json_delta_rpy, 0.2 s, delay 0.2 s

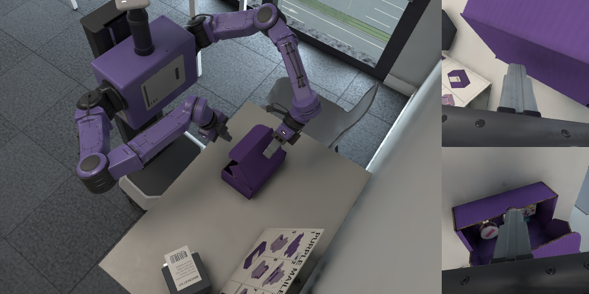R 422 9 135, 30 38 -87, -16 92 35, 0. L 573 48 154, -11 -62 -77, -14 78 -61, 0. Base. Camera 868 -528 1230, -34 39 -86, 74 67 1

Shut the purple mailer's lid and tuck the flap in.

{"right": {"position": {"x": 8.0, "y": 1.1, "z": -9.2}, "rotation": {"roll": 0.1, "pitch": -0.2, "yaw": 0.0}}, "left": {"position": {"x": -9.1, "y": -0.6, "z": -9.5}}}
